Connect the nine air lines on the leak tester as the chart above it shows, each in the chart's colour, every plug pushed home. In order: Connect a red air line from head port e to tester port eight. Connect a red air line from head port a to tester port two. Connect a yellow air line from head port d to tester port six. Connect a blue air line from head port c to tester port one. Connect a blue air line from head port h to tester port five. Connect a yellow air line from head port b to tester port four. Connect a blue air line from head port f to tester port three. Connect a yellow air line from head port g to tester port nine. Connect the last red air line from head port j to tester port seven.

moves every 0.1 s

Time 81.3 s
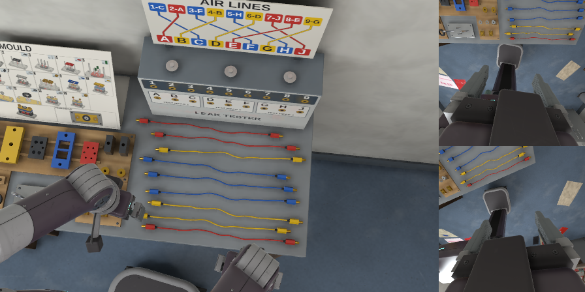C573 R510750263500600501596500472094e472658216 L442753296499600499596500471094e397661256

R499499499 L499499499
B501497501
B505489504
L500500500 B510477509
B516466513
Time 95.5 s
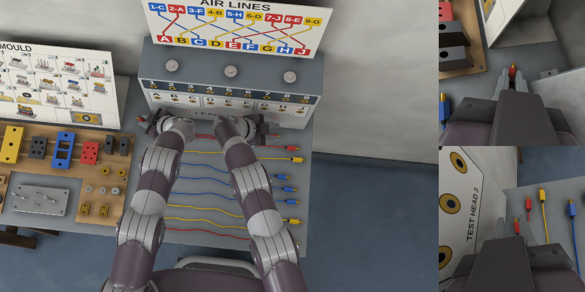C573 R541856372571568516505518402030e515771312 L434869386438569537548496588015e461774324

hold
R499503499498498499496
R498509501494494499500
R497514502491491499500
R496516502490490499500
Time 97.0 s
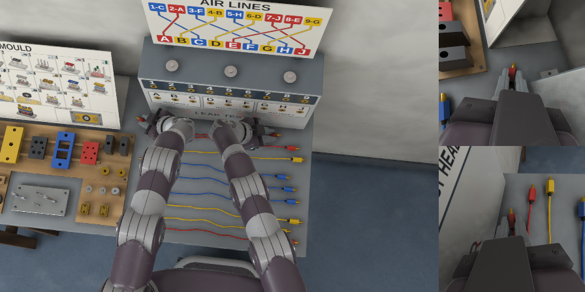C573 R539869374571569516519503402016e515788311 L434869386438569537548496588015e461774324

hold
R501499499
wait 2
R503480496501497500500 L503481495500503500500
R506461492501493500500 L506462490500506501500
R509451486500488500500 L513455485500511501500
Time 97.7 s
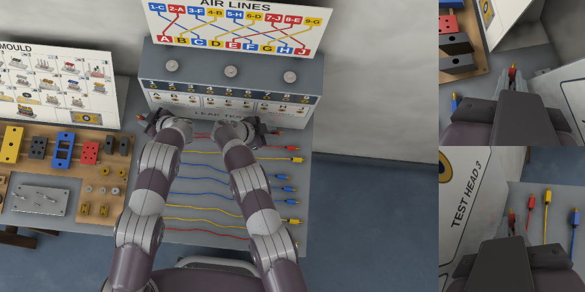C573 R540859373569569522526505404015e514775312 L435860384440569541553496585015e461764323

R513454482499484500500 L519460481499515501500
R513456483500482500500 L524467480499518501500
R511459485500481500500 L527473481499518501500
R508462487500481500500 L530478483500518501500
R506464488499481500500 L531480484500518500500
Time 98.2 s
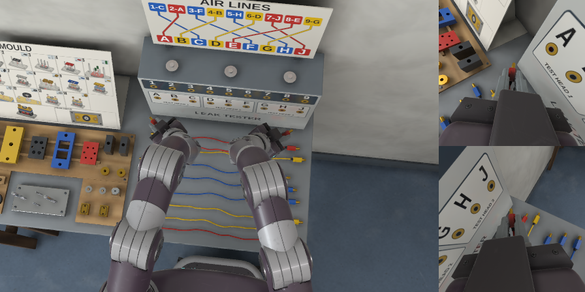C573 R545838365558568544557505418015e520741306 L448846375455568557577497564015e466744316

R504465490499481500500 L533482485499518500500
R503466492500481500500 L536483487499519501500
R500469494500481501500 L538485490500519501500
R499471497500481501500 L540485493500519500500
R497473499500480500500 L542487495499518500500
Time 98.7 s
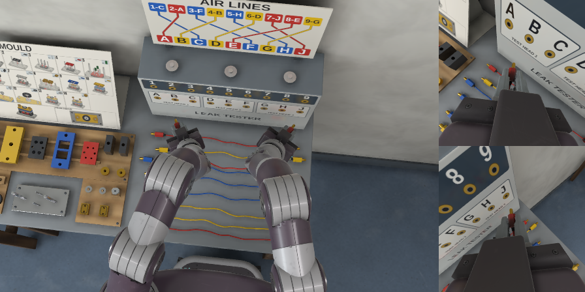C573 R546822363539569561581505442015e527723295 L467838370475568568593498536015e471734308

R496476500500480500500 L543487496500518500500
R495478502500481501500 L544489498500519500500
R494480504500481501500e514486488 L545490499500519500500
R493482507501480500500e514490491 L547491501500519501500
R493485511501481500500e513494494 L547492505500518501500
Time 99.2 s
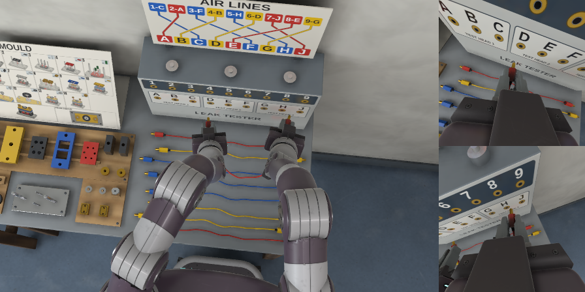C573 R543812365516568571596505474015e535714287 L491833369497569573600500504015e477730303

R495490516500483501500 L542494512499516500500
R496492521500487501500 L534496517500513500500
R498496515500492500500 L519497513500508500500
L507498505
hold
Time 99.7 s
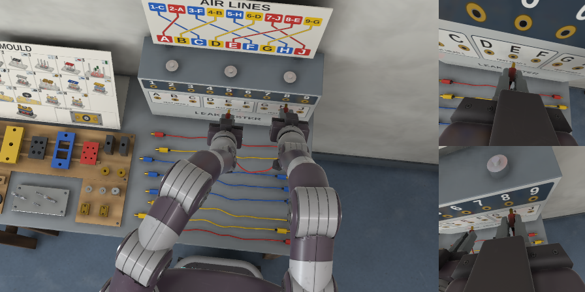C573 R542810372504569573599506489015e539714287 L503832375508569572599501488015e479732303

hold
L499499499
hold
R499500500 L499500501
R498500500 L498500501
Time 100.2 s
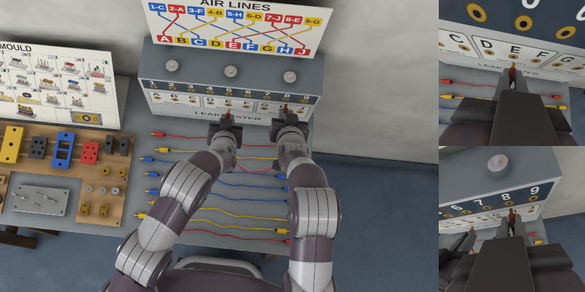C573 R542810372504569573599506489015e539715287 L502832375508569572599501488015e479732303

L498500500
hold
hold
hold
R500498502500499500500 L500498503500497500500
R500497505500497500500 L500497506500495500500
